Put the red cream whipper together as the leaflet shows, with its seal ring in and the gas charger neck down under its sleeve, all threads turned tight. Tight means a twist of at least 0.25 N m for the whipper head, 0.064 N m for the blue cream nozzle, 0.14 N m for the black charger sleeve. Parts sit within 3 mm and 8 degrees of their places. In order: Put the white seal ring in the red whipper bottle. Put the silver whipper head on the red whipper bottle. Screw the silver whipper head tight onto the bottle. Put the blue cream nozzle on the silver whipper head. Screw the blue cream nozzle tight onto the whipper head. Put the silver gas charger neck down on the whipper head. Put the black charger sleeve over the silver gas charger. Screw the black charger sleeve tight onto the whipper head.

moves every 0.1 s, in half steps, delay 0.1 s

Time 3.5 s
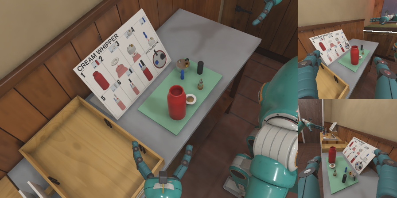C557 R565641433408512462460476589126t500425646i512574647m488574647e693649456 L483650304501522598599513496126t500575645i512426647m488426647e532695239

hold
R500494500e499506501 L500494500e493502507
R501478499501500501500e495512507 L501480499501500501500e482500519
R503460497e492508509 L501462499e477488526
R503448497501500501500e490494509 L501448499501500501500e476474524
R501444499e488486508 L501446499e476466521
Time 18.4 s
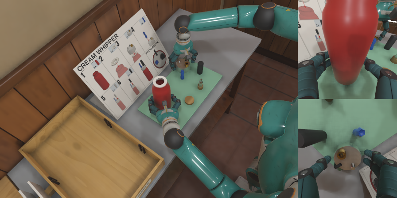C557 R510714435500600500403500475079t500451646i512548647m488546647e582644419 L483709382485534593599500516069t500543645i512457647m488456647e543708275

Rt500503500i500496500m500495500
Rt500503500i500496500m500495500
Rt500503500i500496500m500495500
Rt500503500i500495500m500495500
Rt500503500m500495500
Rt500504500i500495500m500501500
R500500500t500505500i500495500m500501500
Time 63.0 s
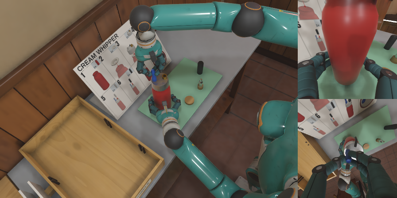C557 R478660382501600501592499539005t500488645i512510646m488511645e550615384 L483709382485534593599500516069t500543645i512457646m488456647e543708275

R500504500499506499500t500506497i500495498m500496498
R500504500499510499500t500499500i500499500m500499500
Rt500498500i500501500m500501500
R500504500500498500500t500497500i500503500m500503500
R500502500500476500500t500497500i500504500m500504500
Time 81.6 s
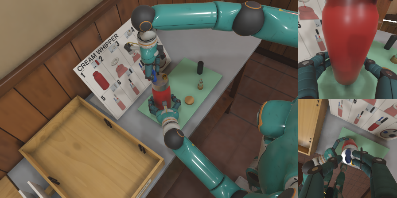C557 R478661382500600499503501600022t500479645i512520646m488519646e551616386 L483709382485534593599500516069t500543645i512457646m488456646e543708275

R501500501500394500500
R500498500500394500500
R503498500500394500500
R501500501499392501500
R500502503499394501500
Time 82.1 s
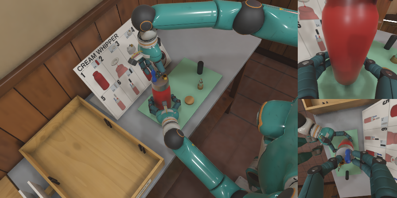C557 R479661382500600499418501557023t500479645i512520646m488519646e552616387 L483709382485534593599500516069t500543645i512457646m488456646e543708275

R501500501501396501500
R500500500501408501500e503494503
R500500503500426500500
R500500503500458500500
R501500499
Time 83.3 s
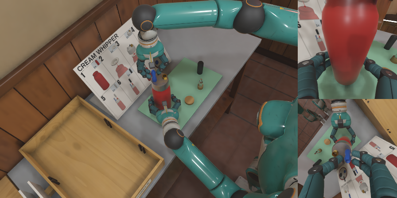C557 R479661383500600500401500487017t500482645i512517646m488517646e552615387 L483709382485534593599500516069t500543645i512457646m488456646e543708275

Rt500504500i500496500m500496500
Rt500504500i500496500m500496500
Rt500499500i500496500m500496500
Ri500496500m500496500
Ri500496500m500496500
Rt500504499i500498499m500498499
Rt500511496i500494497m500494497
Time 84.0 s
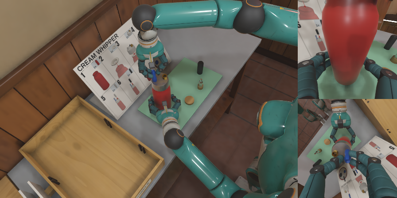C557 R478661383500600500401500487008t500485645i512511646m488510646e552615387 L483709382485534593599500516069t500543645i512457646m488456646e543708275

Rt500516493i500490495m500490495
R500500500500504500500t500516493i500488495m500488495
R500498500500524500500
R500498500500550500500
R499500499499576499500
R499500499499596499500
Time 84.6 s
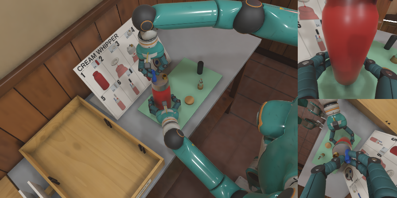C557 R478661382500600499402500522005t500487645i512510646m488509646e552616387 L483709382485534593599500516069t500543645i512457646m488456646e543708275

R499498499501604499500
R499500499501604499500e500494497
R499500499500604500500
R500498500500604500500
R500500500499598499500
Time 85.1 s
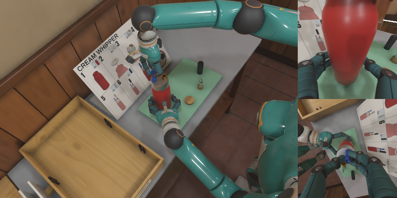C557 R478661382500600499462501593005t500487645i512509646m488509646e552615387 L483709382485534593599500516069t500543645i512457646m488456646e543708275

R499500499499588499500
R499498499501576499500t500510496i500494497m500493497
R500498500501566499500t500511496i500493497m500492497
R500500500500558500500t500512495i500492497m500491496
R499500501500550500500t500514494i500491496m500488495
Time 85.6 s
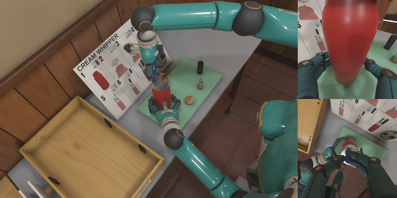C557 R478661382500600499529501596005t500487645i512508645m488511646e551616386 L483709382485534593599500516069t500543645i512457646m488456646e543708275

R499500501500542500500t500515493m500486494
R500500500500534500500m500485494e500494500
R501500501500520500500i500493497
hold
hold
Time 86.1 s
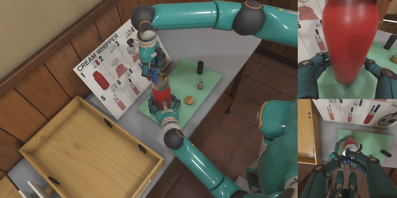C557 R478661382500600499551501586004t500487645i512506645m488511647e551615386 L483709382485534593599501516069t500543645i512457646m488456646e543708275

R500500500500492500500t500512495i500496498m500488495
R500500500500486500500t500504499i500499500m500496499
R501500499500482500500t500499500i500501500m500501500
R501498499500482500500t500498500i500502500m500502500
R503484500t500497500i500503500m500503500
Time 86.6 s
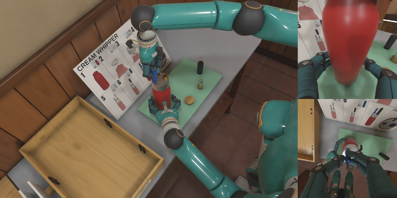C557 R478661382500600499540501592008t500485645i512508645m488513647e551615386 L483709382485534593599501516069t500543645i512457646m488456646e543708275

R505474503t500496500i500504500m500504500
R524482508501498504500t500487500i500517500m500513500
R543504515500498508500t500484500i500521501m500516500
R554516521499498511500t500488500
R553522520500496518500e567528596
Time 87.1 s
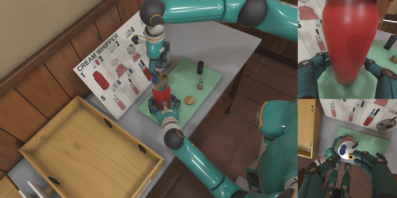C557 R486659385495600500538502593040t500470645i512527646m488528647e560618400 L483709382485534593599500516069t500543645i512457646m488456646e543708275

R553528517501492526500
R556534517501492528500
R558536517504490534500
R564542518506488543500
R568548519507486550500
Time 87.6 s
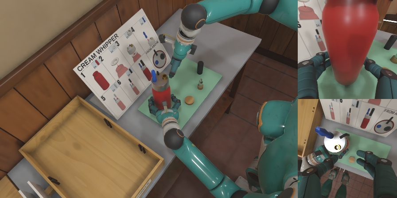C557 R500668390465593503528508596045t500468645i512530646m488531647e585629423 L483709382485534593599500516069t500543645i512457646m488456646e543708275

R572552521510486556500
R575552521512486559500
R574550520514486560500
R570550518515488559500
R561546518514492552500
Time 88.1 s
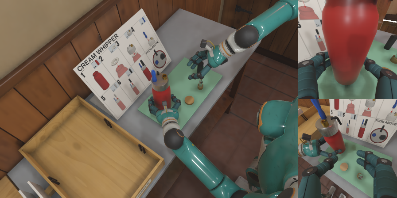C557 R519681396422562506512506599045t500468645i512531646m488531647e628647431 L483709382485534593599500516069t500543645i512457646m488456646e543708275

R556544517513494547500
R551544519515494543500
R551550519515496540500e613578434
R549554518513498539500
R544562517511500533500
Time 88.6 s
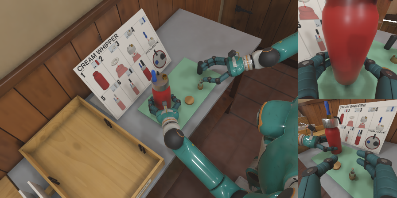C557 R533693400404527506506496600045t500468645i512531646m488531647e660666416 L483709382485534593599500516069t500543645i512457646m488456646e543708275

R539572519509500525500
R527570516506502516500
R512556508
R503534503
R499514501
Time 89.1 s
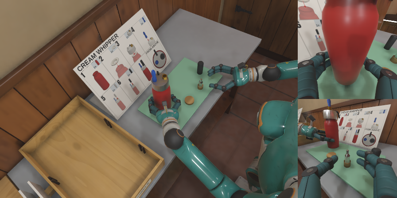C557 R539708402401514507506492599045t500468645i512531646m488531647e670685394 L483709382485534593599500516069t500543645i512457646m488456646e543708275

hold
hold
R489506499t500503500i500497500m500496500
R477510502501500501500t500505500i500495500m500495500
R466514501m500495500
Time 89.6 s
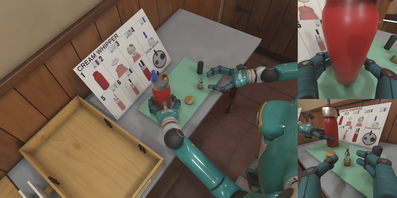C557 R536710402401514508506492599040t500470645i512528646m488528647e667687393 L483709382485534593599500516069t500543645i512457646m488456646e543708275

R462518502501500499500t500505500i500495500m500495500
R464516502t500505500i500495500m500495500
R474512501t500505500m500495500
R487506501t500505500i500495500m500495500
Rt500505500i500496500m500495500
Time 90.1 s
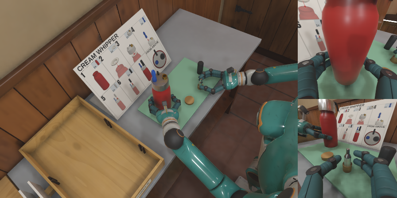C557 R529713403401514508506491599026t500478645i512522646m488521647e660691394 L483709382485534593599500516069t500543645i512457646m488456646e543708275

Rt500505500i500496500m500495500
Rt500505500i500496500m500495500
Rt500505500i500496500m500495500
Rt500505500i500496500m500495500
Rt500499500i500496500m500499499
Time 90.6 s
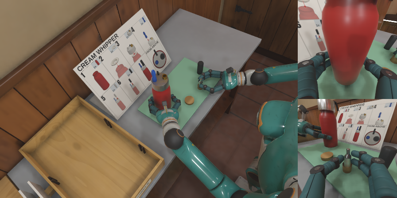C557 R529713403401515508506491599014t500484646i512516646m488516647e660690395 L483709382485534593599500516069t500543645i512457646m488456646e543708275

Rt500499500i500496500
Ri500495500
Ri500495500
Rt500504499i500499500m500498500
Rt500508497i500497498m500496499
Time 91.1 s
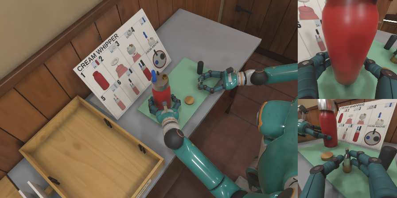C557 R529713403401515508506491599014t500483646i512512647m488515646e660690394 L483709382485534593599500516069t500543645i512457646m488456646e543708275

R500498500t500510496i500496497m500494498
R500484500i500494497m500493498
R500464500503500500500i500493497e505484517
R500440500514498501500e505470533
R500422500531494502500e503454551
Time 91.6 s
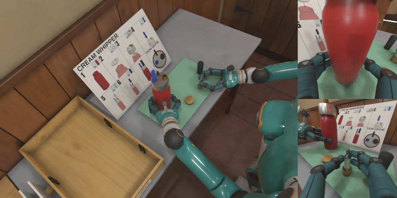C557 R529706403401514508506487599011t500485645i512513646m488515647e661687399 L483709382485534593599500516069t500543645i512457646m488456646e543708275

R500414500556490503500e501442561
R501414499581488503500e498436561
R501420499592486504500
R500426500593488505500
R500432500595490507500
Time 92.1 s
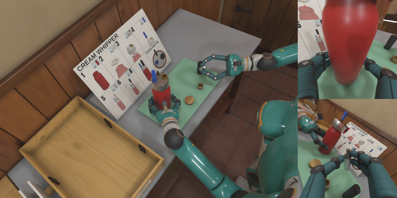C557 R529684403400507505498425566011t500485645i512513646m488515647e660670414 L483709382485534593599500516069t500543645i512457646m488456646e543708275

R499434499597490507500
R497438497595492507500e483430542
R493440495594494510500e479430540
R488442492594496510500m500492497e473438532
R481446488596498508500
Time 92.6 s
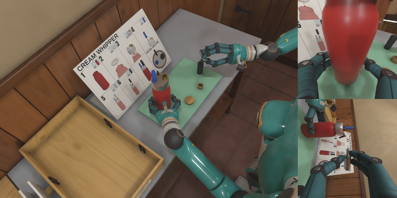C557 R527666402400499501501402482011t500485645i512513646m488515647e655652424 L483709382485534593599500516069t500543645i512457646m488456646e543708275

R473454479596500508500
R462464472596500511500
R451480466594502512500
R444494461594504512500
R437506457594506512500e407514510
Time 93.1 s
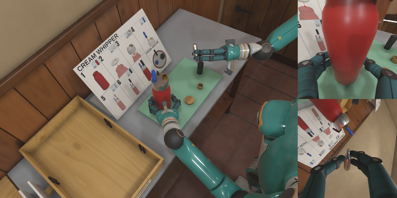C557 R516658394400490497507453412011t500485645i512513646m488514646e639649430 L483709382485534593599500516069t500543645i512457646m488456646e543708275

R432512456591506512500e401514503
R427514458572506511500e402518496
R430512466546504507500
R443512478524502503500
R461508492
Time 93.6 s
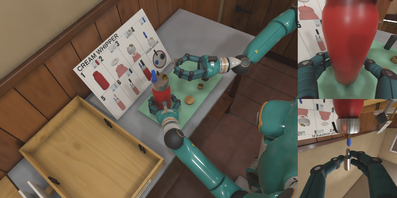C557 R498661385401485494505508400011t500485645i512513646m488514646e616653429 L483709382485534593599500516069t500543645i512457646m488456646e543708275

R480506499
hold
hold
hold
R489500499501500499500
R476502500503502500500
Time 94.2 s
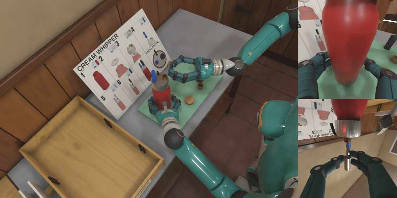C557 R495662385401486494504508400011t500485645i512513646m488514646e613654428 L483709382485534593599500516069t500543645i512457646m488456646e543708275

R470504500503502503500
R473506500
R484506501
R496506501
R500508500t500507498
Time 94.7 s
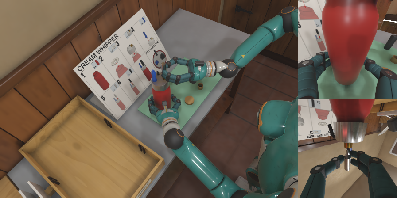C557 R489663385401484495503510401011t500485645i512513646m488514646e608656426 L483709382485534593599500516069t500543645i512457646m488456646e543708275

R500510500
R500512500
R500512500
hold
hold
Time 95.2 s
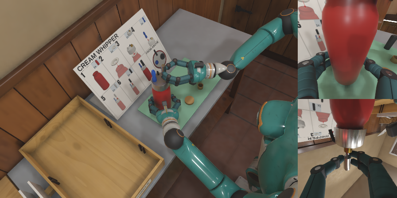C557 R489666385401484495503510401011t500485645i512512646m488514646e609658426 L483709382485534593599500516069t500543645i512457646m488456646e543708275

hold
R500502500t500504499i500497499m500496499
R500502500497500500500t500499500i500499500m500499500
R500502500500500500500t500499500i500502500m500502500
R501502501t500497500i500503500m500503500
